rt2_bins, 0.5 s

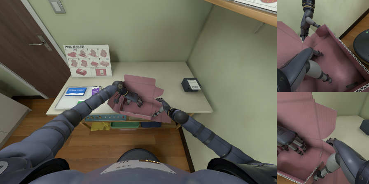R 456 -126 830, 15 62 -77, 97 -23 0, 96, tips 14 -14 120, 20 118 115, 4 119 115, -12 122 112, -29 118 92. L 503 37 796, 1 -1 -100, 17 99 -1, 89, tips 15 2 126, 21 -98 127, 3 -107 125, -12 -102 121, -27 -99 105. Base. Head 0 52. Camera 123 0 1451, 62 0 -79, 0 -100 0

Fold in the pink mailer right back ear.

0 128 127 129 128 128 128 0 127 125 127 128 127 130 128 125 131 128 123 132 129 123 132 128 128 128 128 128 128 62 128 128 128 128 129 128 128 128 128 128 128 128 128 128 128 128 128 128 128 128
